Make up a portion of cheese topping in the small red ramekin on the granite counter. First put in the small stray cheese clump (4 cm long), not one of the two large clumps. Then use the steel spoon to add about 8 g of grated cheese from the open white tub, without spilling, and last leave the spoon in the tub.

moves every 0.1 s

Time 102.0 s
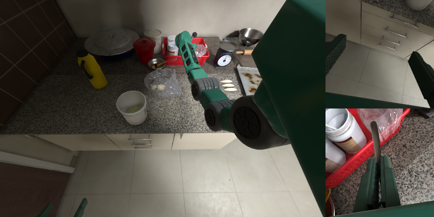C556 R556630480541564565585500447006e547599347 L418629242491562578599500511104e514606173 E420556

hold
hold
hold
hold
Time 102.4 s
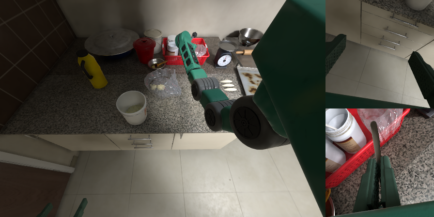C556 R556630480541564565585500447006e547599347 L418629242491562578599500511104e514606173 E420556

hold
hold
R498504487500499500500
R496509473
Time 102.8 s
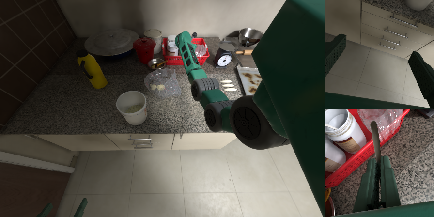C556 R556630479540564565585500447006e547601345 L418629242491562578599500511104e514606173 E420556

R494516458500498500500
R493517452500498500500
R492517448500498500500
R492517448500498500500
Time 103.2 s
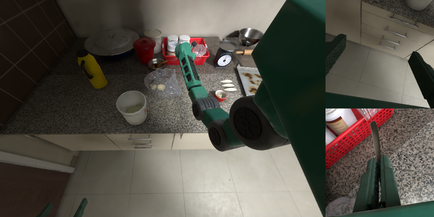C556 R553636462538564567587500450006e549615326 L418629242491562578599500511104e514606173 E420556

R492518448499497500500
R492518448499497500500
R492518448500498500500
R492518448500498500500 L500500500
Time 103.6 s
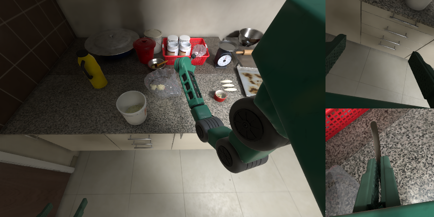C556 R549645437535564568589500454006e552624305 L418629242491562578599500511104e514606173 E420556

R491518448500498500500
R492518447500497500500
R492519448
R491520449499498500500
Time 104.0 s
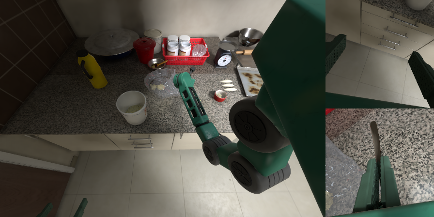C556 R546652415532564570591501458006e558627283 L418629242491562578599500511104e514606173 E420556

R490522450499497500500
R490524450500497499500
R489526451500497500500
R487528453500497500500
